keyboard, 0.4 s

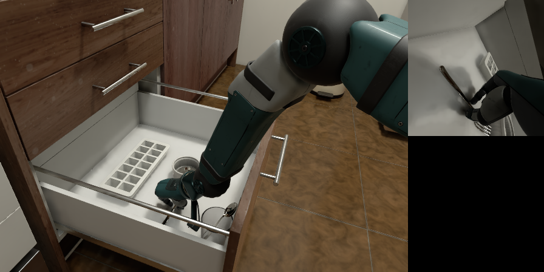R -43 610 534, 12 94 32, -92 -2 40, 3, tips 14 33 124, 16 60 125, 6 44 74. Camera 625, 4 58 82, 100 -6 0

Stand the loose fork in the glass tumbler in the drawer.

> s3 x3 thumb 1 5 0 index 1 -7 0
